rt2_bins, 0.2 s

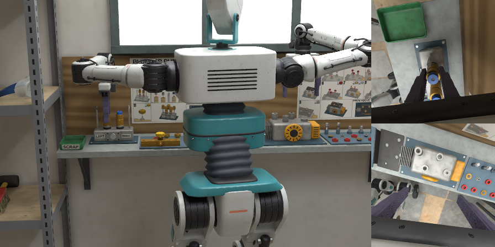R 311 -402 221, 0 0 -100, 0 -100 0, 128. L 540 392 99, 0 0 -100, 99 -13 0, 32. Base. Camera -1679 457 631, 95 -18 -25, -19 -98 -1

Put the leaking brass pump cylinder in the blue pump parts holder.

0 128 128 128 128 128 128 0 128 128 140 128 128 128 255 128 128 128
